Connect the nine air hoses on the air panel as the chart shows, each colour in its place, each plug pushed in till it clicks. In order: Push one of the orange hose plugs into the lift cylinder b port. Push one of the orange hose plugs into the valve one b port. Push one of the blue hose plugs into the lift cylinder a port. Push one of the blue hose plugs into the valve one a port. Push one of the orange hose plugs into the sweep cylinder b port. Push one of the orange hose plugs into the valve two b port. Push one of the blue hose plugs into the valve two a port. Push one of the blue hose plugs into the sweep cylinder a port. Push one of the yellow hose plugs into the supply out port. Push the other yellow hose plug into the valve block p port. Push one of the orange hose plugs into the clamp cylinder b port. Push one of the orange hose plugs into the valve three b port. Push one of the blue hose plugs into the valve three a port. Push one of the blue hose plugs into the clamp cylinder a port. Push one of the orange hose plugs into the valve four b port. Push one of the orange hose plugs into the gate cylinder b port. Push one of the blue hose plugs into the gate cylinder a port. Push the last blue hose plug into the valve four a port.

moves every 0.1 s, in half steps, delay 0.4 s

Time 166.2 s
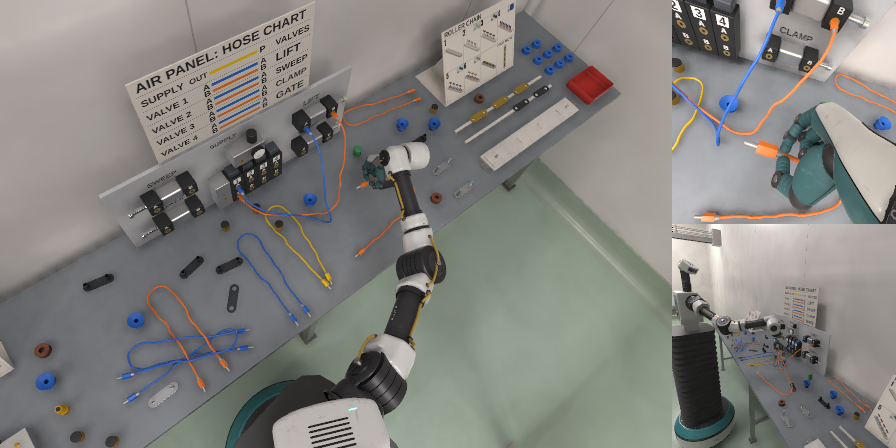C564 R566800432489594467468528590000t518536606i520554608m506545563r490543556l478542551e582761346

R474368496510540482500
R440376503520532486500
R410388507526520492500t502513493i502487492
R394400505531510497500
R385410499535500500500
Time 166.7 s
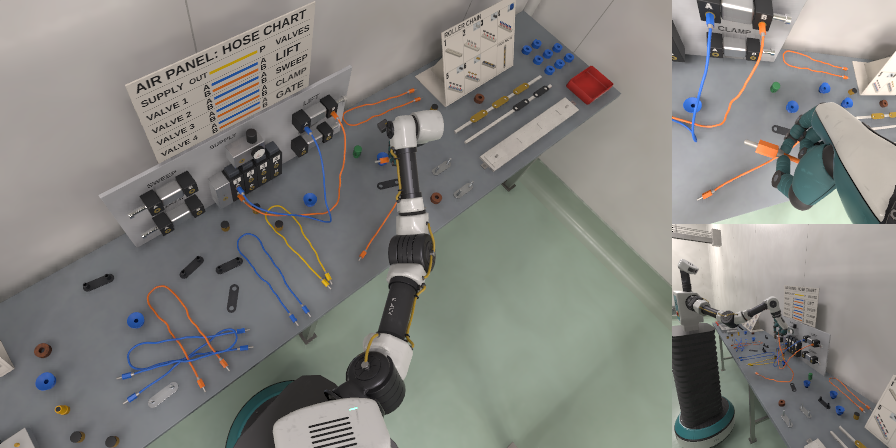C564 R570769432492595471505530595000t518537606i520553608m506545563r490543556l478542551e572754351

R383416490536494504500
R382422478535488508500
R383430466532486511500t502514493
R381442453530482513500
R377454444525482516500t501512494i502489493
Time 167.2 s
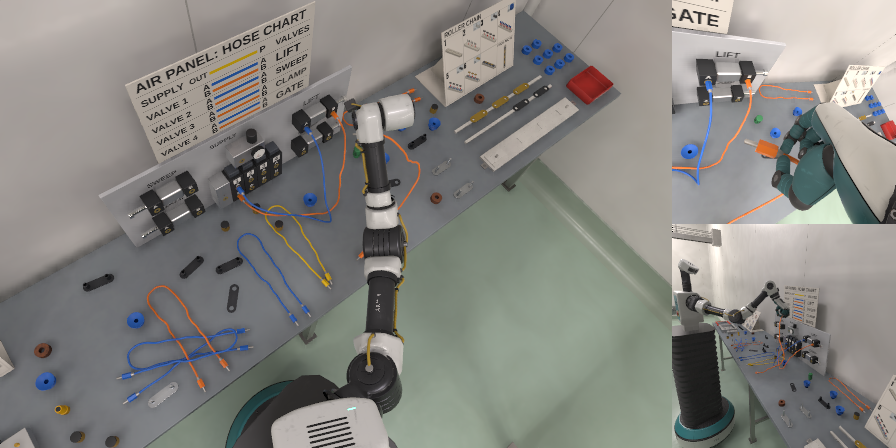C564 R548749434492600495511506599000t517537606i519553608m506545563r490543556l478542551e556754355

R377470438520484521500t502513493i503487492
R378486434513486525500t502514492
R382506433504488530500
R384522433495492532500
R386542440484502535500
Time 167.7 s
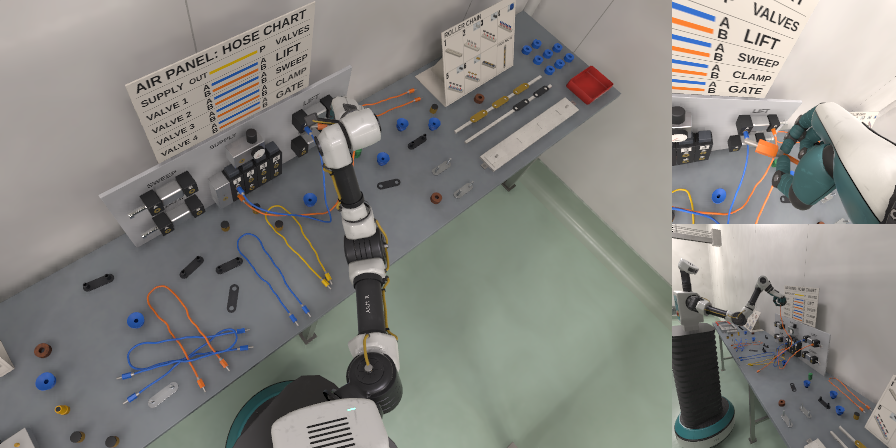C564 R516736423478596518499482598000t517537606i519553608m506545563r490543556l478542551e546762354

R389558448475510539500t502512494i503488493
R398572461465516539500t501508496i502492495
R407580469459522536500t501506497i501493496
R417584477456526531500
R420588480455530527500
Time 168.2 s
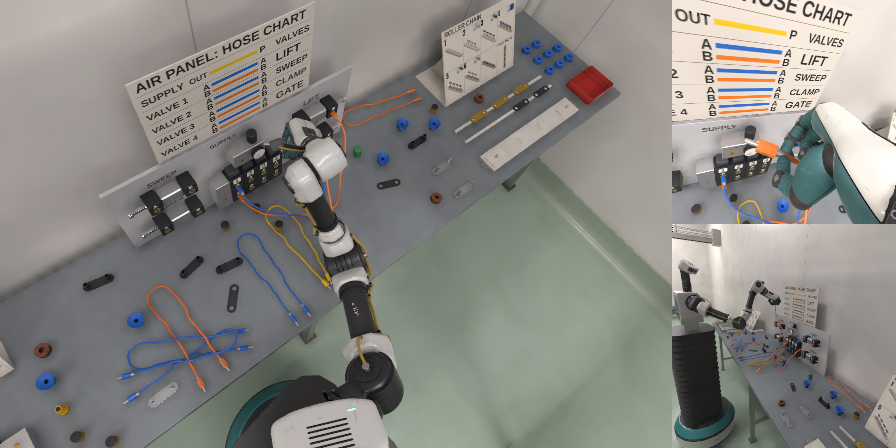C564 R490743410455588511502488599000t517537606i519553608m506545563r490543556l478542551e534774348

R426590481454532522500
R429594480455534519500
R431598478456536515500
R430602476454538512500
R430604472455540508500
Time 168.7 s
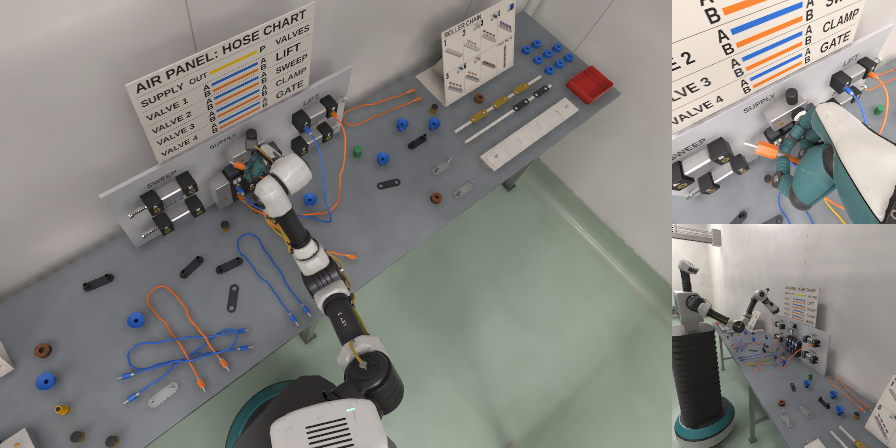C564 R467766404432573493524531592000t517536606i519553608m506545563r490543556l478542551e522784339

R431606470456540504500
R437600470461536500500
R443590471467532499500
R451570481476524497500t501508497
R459552491482518496500t501507497
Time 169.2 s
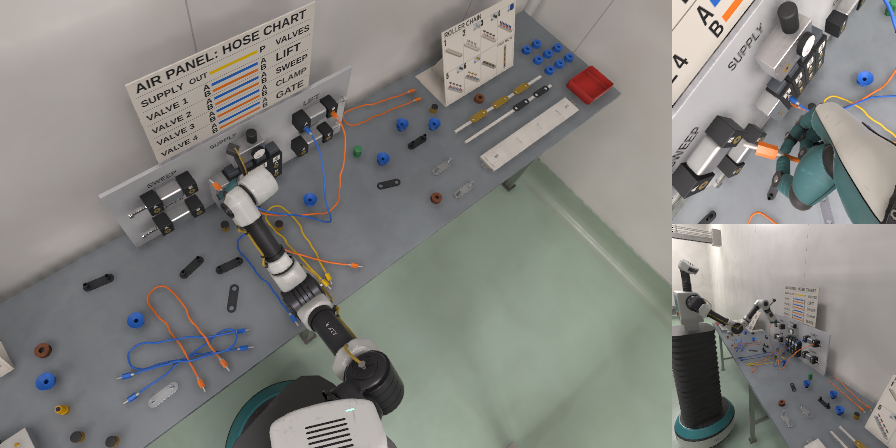C564 R452788399425565491544560567000t517536606i519553608m506545563r490543556l478542551e511789329

R474526498490510498500
R490510498
hold
hold
hold
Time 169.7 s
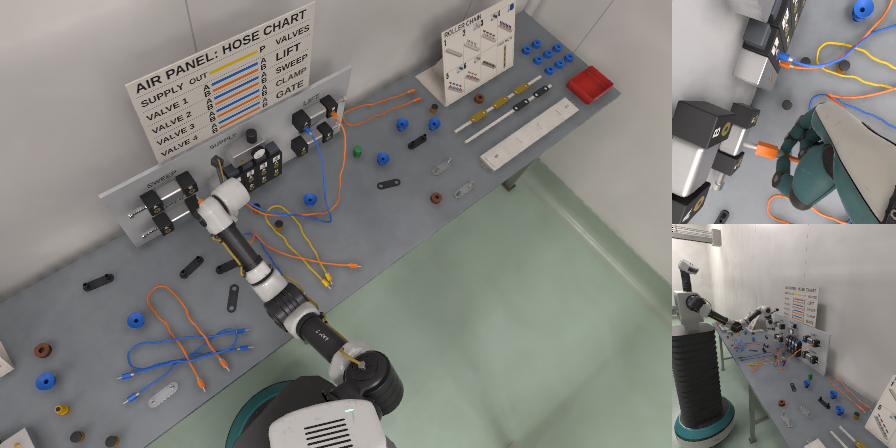C564 R440805395424565492556571544000t517536606i519553608m506545563r490543556l478542551e503787324

hold
hold
R500496498
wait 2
R497502505
R493506513
R490508518
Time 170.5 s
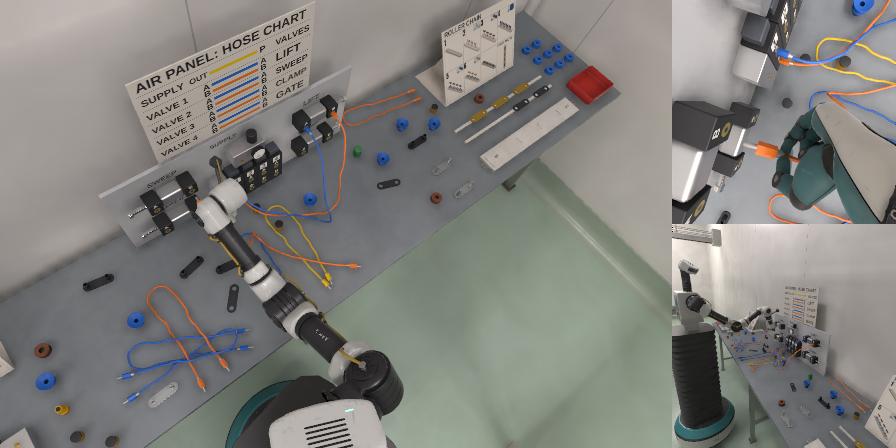C564 R440806396424565492556571544000t517536606i519553608m506545563r490543556l478542551e503787324

R490506518
R491504514
R491502512
R490498510
R492496508
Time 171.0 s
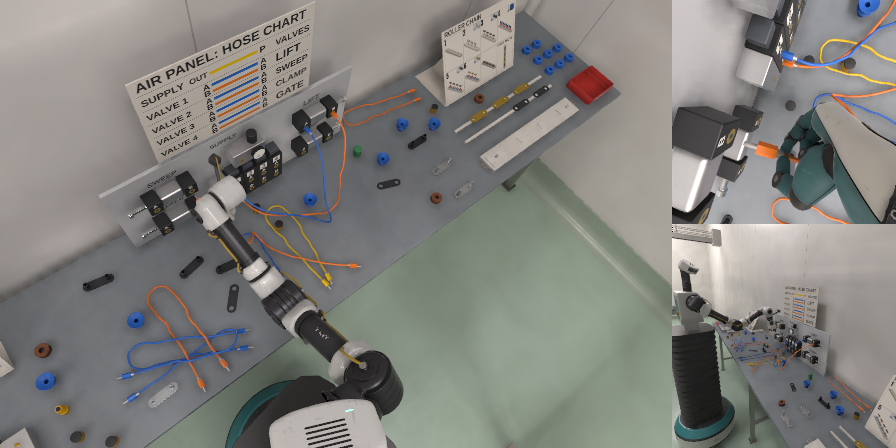C564 R438807399424565492556571544000t517536606i519553608m506545563r490543556l478542551e502785326

R492496506
R495494505
hold
R498496500
Rt502509496i502491495
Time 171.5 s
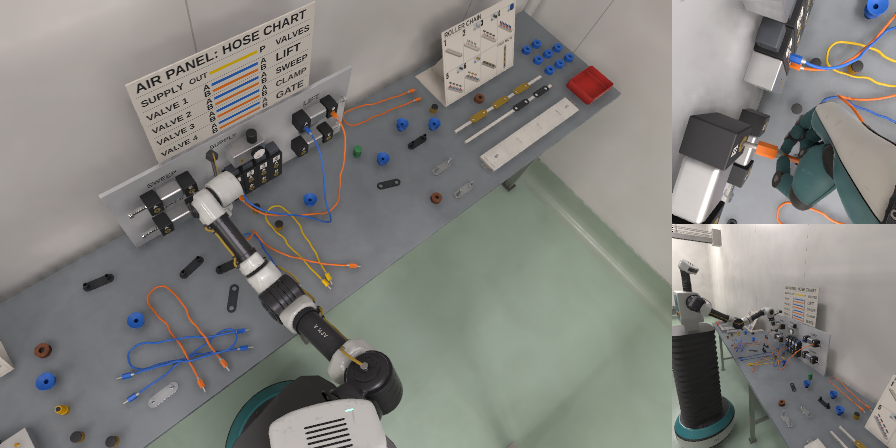C564 R436808402424565492556571544000t517536606i519553608m506545563r490543556l478542551e500781327

Rt502510495i502490494
Rt502512494i503489493
R498492498t502514492i502487491
R498486498i502486491
R497482497
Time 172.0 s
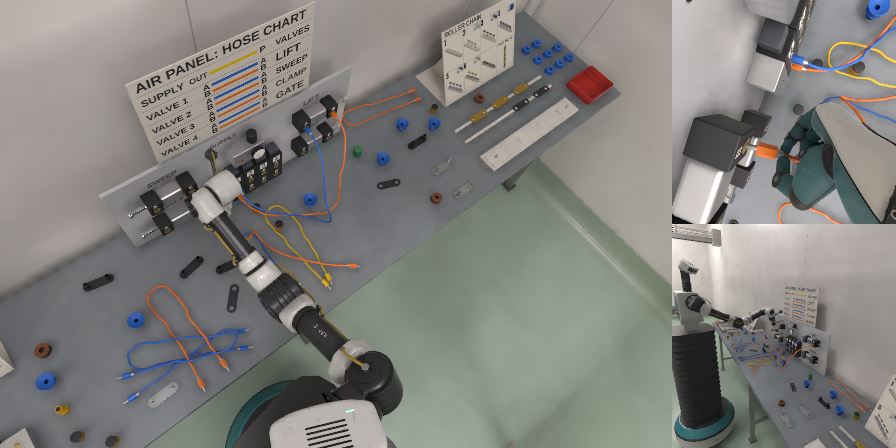C564 R436808403424565492556571544000t517537606i520554609m506545563r490543556l478542551e500780328

R497482497
R496484499
R495488503
R493492505
R492494506
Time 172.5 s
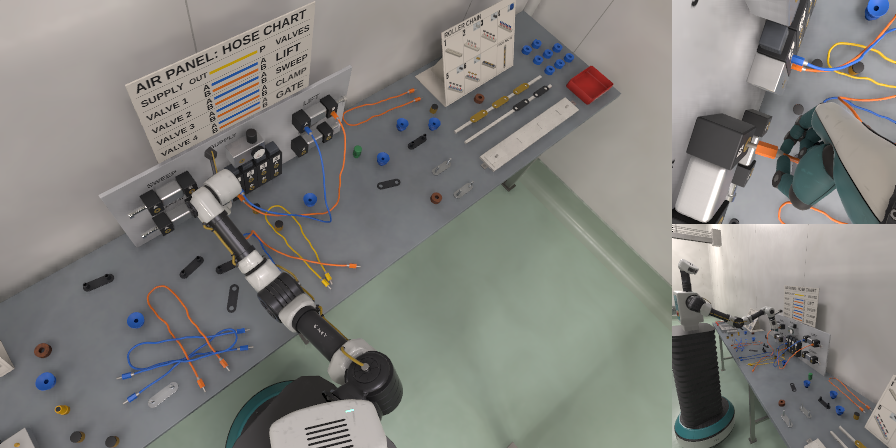C564 R436807403424565492556571544000t517537606i519553608m506545563r490543556l478542551e499779328

R492494508
R490494510
R490494510
R490494510
R492494508
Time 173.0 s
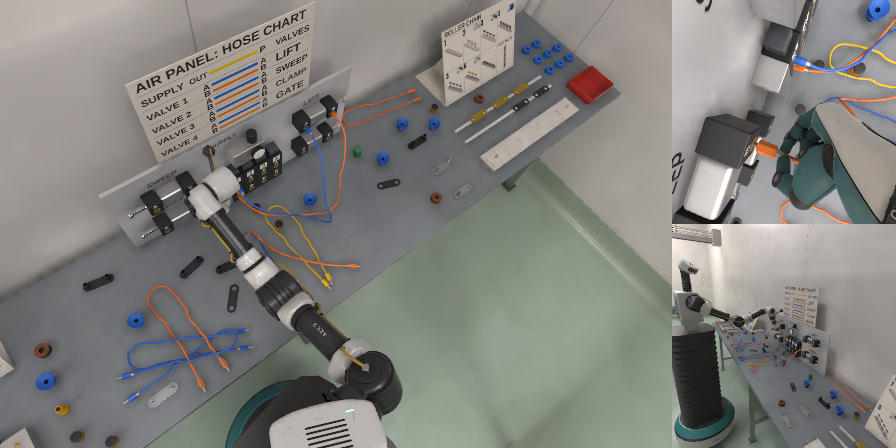C564 R435806404424565492556571544000t517537606i519553608m506545563r490543556l478542551e498777329

hold
R495494503
R498494500
R501494496
R503494495
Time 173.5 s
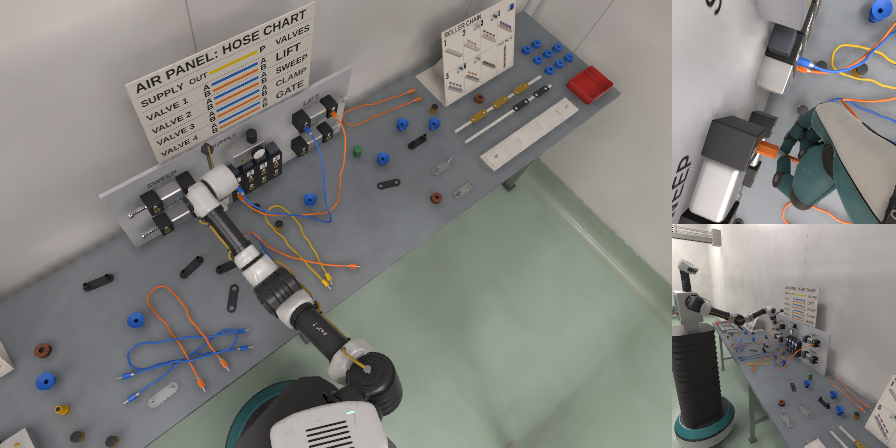C564 R434806405424565492556571544000t517537606i519553608m506545563r490543556l478542551e497774330

R503494495
hold
hold
hold
Rt502509495i502493494m500499502r500499502l500499501
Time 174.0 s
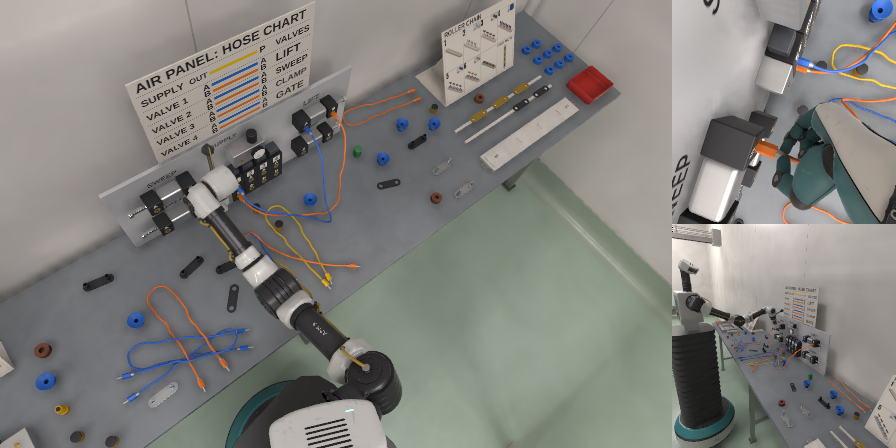C564 R434806405424565492556571544000t517537606i519553608m506545563r490543556l478542551e498776329

Rt501500499i500503498m500499506r500499504l501498505
Rt500493500i498511499m500499510r500498508l501498508
Rt499491501i496512499m500499509r500499505
Rt500491501i497510500m500500506
Rt500496500i499504500r500500502l500500502
Rt500499500i499500501
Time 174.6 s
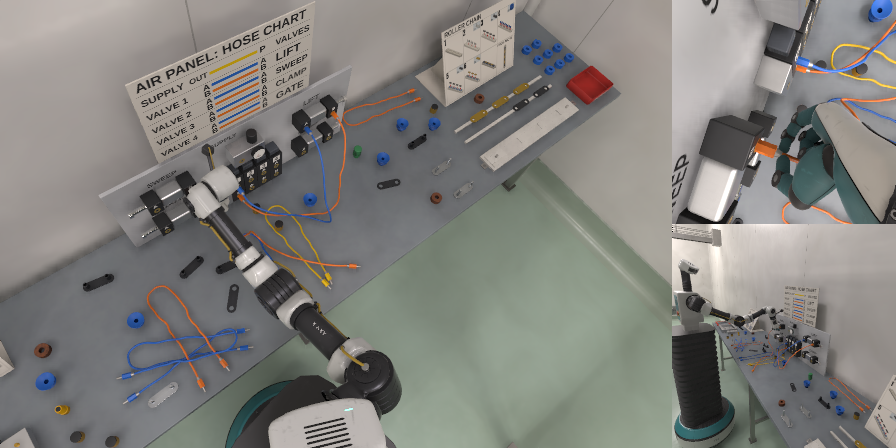C564 R434806404424565492556571544000t518536606i521555608m506544567r490542558l478540553e498776329

R501494494t500501500r500500502
R513486495i500499500r500500502
R528476494r500499501
R546468486500498500500r500499501
R557466476500492502500
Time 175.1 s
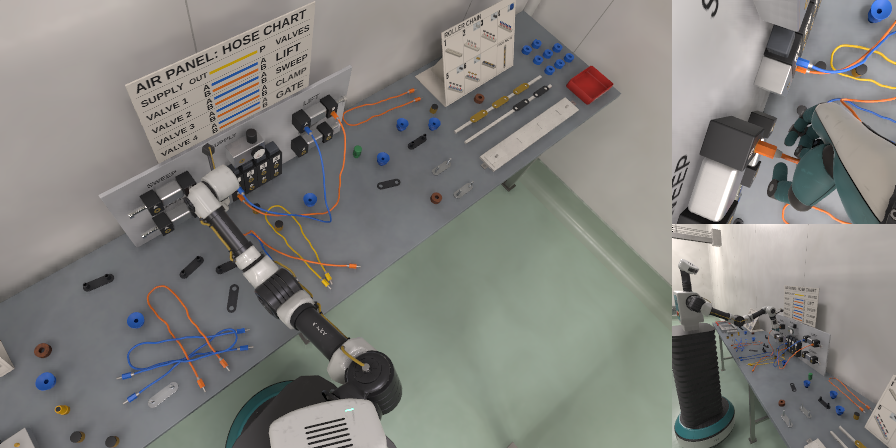C564 R434806405424565492556571544012t517528607i517566608m506544574r490541564l478539560e498776329

R559470472501474504500
R557476476503458505500
R558480478505446505500
R564484479505442507500
R568486478506440508500
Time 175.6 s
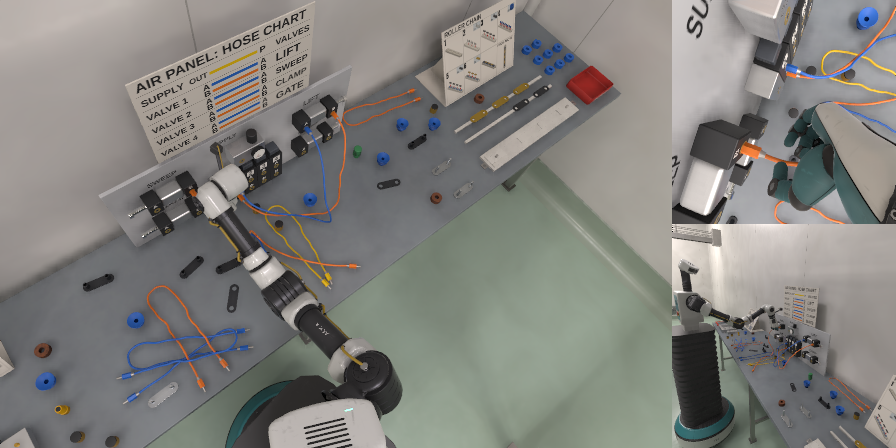C564 R445800401424564488552571547010t518529607i517565608m506544574r490540566l479539560e506784330

R571490477507442506500
R570496473509440506500
R568502470507440506500
R565508465506442508500
R562512463505442507500
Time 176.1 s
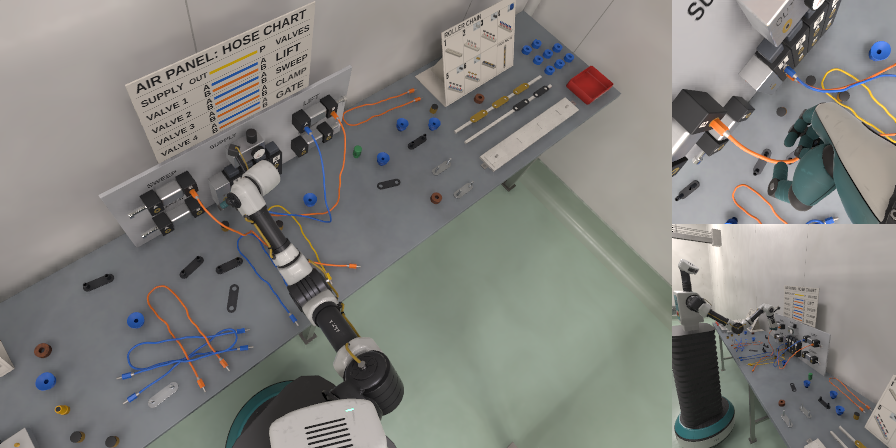C564 R460797396434562458522570568011t518529607i517565608m506544574r490540566l479539560e523788336

R559518456505442507500
R558520453505442507500
R556520453505444507500
R553520455503448507500
R546518459503454507500
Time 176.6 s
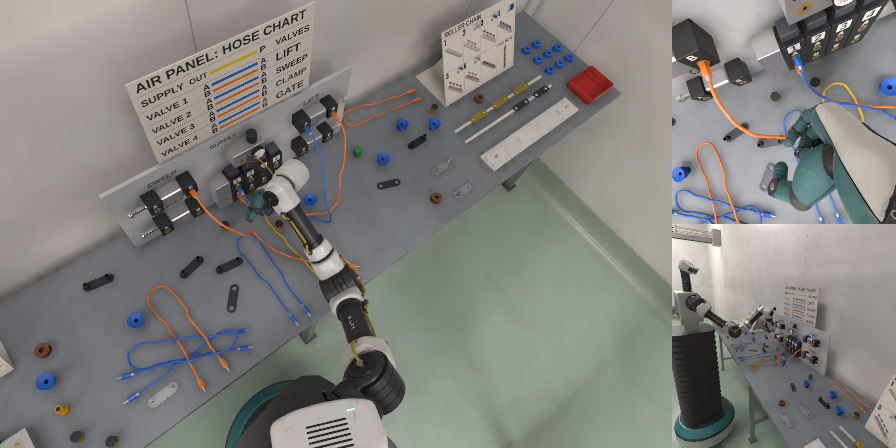C564 R476800387457562434483566573010t518529607i517565608m506544574r490540566l479539560e543790339

R538514466501462506500
R521506478501476506500
R508500490
R501498496
hold
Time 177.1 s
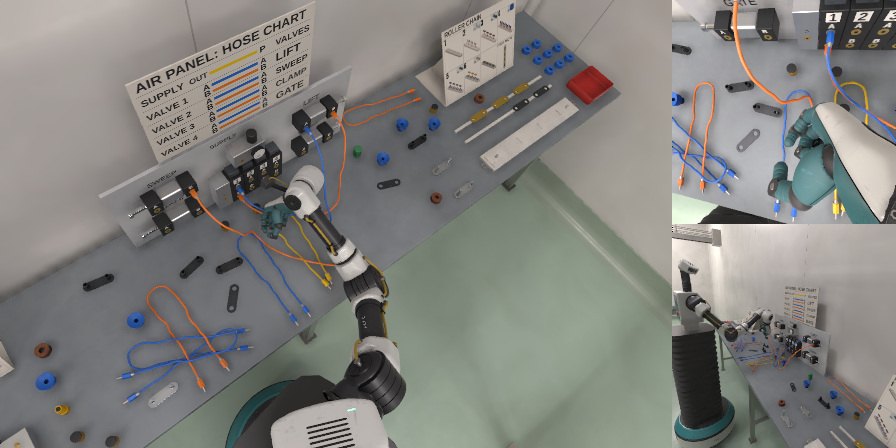C564 R488805378481562424454563563010t518529607i517565608m506544574r490540566l479539560e557789339

hold
B499499502
B497495509
B495488518
B492482528
B489476537
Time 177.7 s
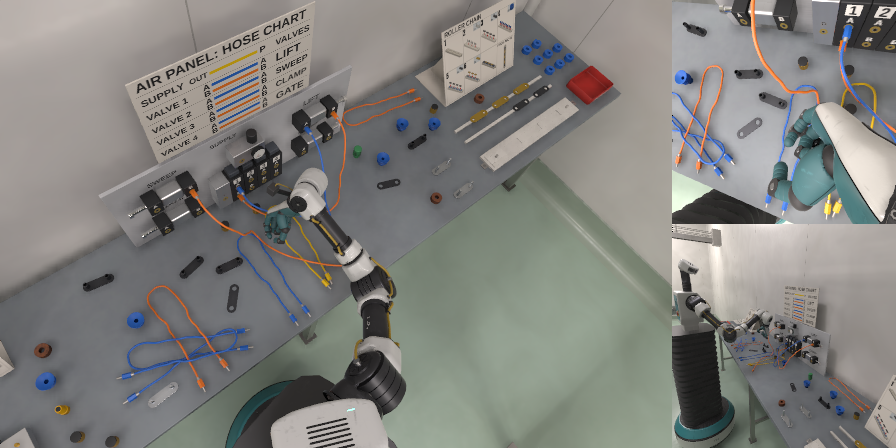C564 R491806376485562423448562559010t518529607i517565608m506544574r490540566l479539560e558789339

B487472546
B486467553
B485464557
B484462559
B483461562
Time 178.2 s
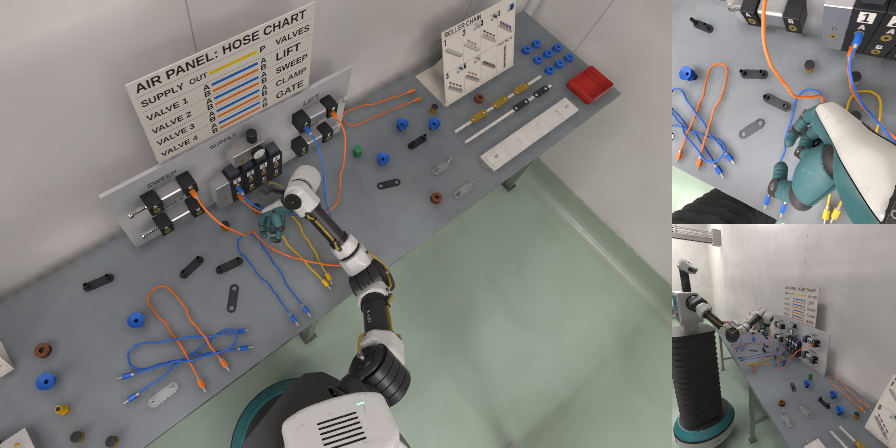C564 R486806377492562422443562554010t518529607i517565608m506544574r490540566l479539560e557789347

B483461562
B484462560
B485464557
B486468551
B487472544
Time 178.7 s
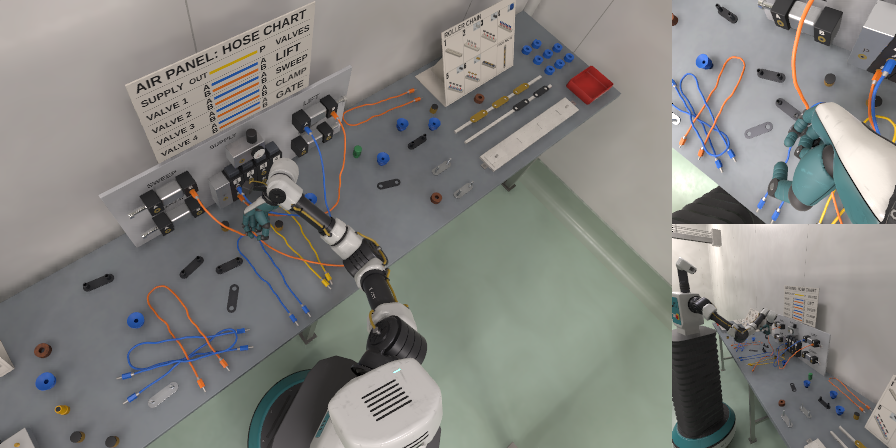C564 R476806376511562422432562539010t518529607i517565608m506544574r490540566l479539560e551789362

B490477536
B492483528
B495490517
hold
hold
